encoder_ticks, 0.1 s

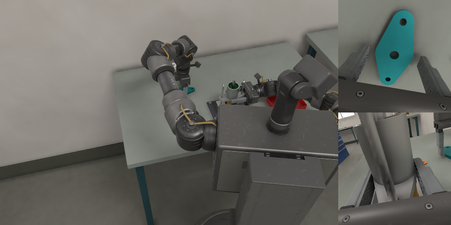R joints 62 15 -80 70 -29 50 -134, 510 100 92, -34 94 0, 94 34 0, 58. L joints 101 30 -125 73 -64 17 64, 614 341 23, 0 0 -100, -94 -35 0, 76. Torso joints 683. Base. Camera -578 223 1172, 66 11 -74, 12 -99 -4
2750,2214,1142,2842,1715,2620,520,58,3192,2391,630,2882,1318,2241,2781,76,683,0,0,2048

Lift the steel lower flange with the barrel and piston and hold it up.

2751,2213,1141,2839,1716,2622,520,49,3222,2395,637,2893,1291,2255,2780,76,683,0,0,2048
